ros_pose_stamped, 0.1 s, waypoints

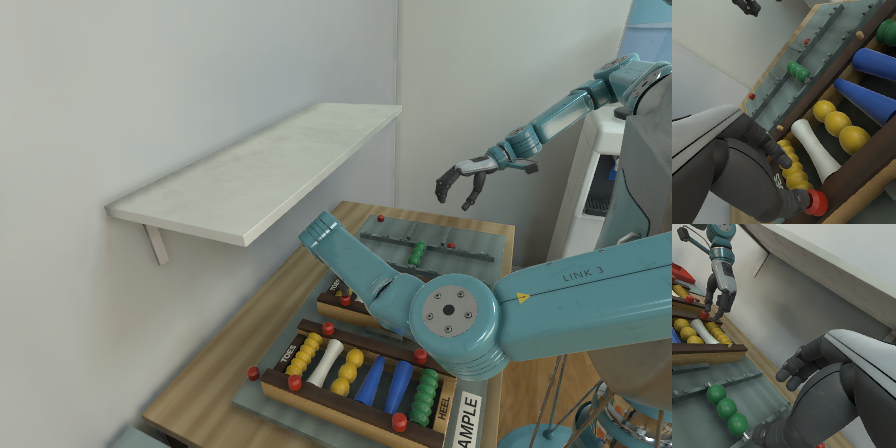R 418 -267 172, 29 32 -90, 83 38 41, 51, tips 15 14 125, 21 80 126, 4 80 126. L 581 55 101, 13 -4 -99, 0 100 -4, 15, tips 15 -25 124, 16 -68 126, 7 -43 74. Base. Camera 315 623 618, 39 -77 -50, -91 -42 -6
right_pose: {position: {x: 0.4177, y: -0.2668, z: 0.1717}, orientation: {x: 0.509, y: 0.831, z: 0.220, w: 0.042}}
right_gripper: {position: 0.0506}
right_thumb: {thumb_x: 0.0153, thumb_y: 0.0140, thumb_z: 0.1246}
right_index: {index_x: 0.0214, index_y: 0.0797, index_z: 0.1259}
right_middle: {middle_x: 0.0039, middle_y: 0.0797, middle_z: 0.1256}
left_pose: {position: {x: 0.5805, y: 0.0551, z: 0.1008}, orientation: {x: 0.000, y: 0.998, z: -0.019, w: 0.067}}
left_gripper: {position: 0.0153}
left_thumb: {thumb_x: 0.0152, thumb_y: -0.0253, thumb_z: 0.1242}
left_index: {index_x: 0.0156, index_y: -0.0683, index_z: 0.1258}
left_middle: {middle_x: 0.0067, middle_y: -0.0429, middle_z: 0.0737}
base: {forward: 0.0000, left: 0.0000, turn_left: 0.000}

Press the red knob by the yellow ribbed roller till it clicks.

right_pose: {position: {x: 0.4182, y: -0.2667, z: 0.1714}, orientation: {x: 0.509, y: 0.831, z: 0.220, w: 0.041}}
right_gripper: {position: 0.0505}
right_thumb: {thumb_x: 0.0146, thumb_y: 0.0142, thumb_z: 0.1247}
left_pose: {position: {x: 0.5768, y: 0.0575, z: 0.0801}, orientation: {x: -0.002, y: 0.998, z: -0.017, w: 0.064}}
left_gripper: {position: 0.0160}
left_thumb: {thumb_x: 0.0147, thumb_y: -0.0247, thumb_z: 0.1243}
left_index: {index_x: 0.0155, index_y: -0.0674, index_z: 0.1258}
left_middle: {middle_x: 0.0067, middle_y: -0.0431, middle_z: 0.0731}
base: {forward: 0.0003, left: 0.0000, turn_left: 0.000}
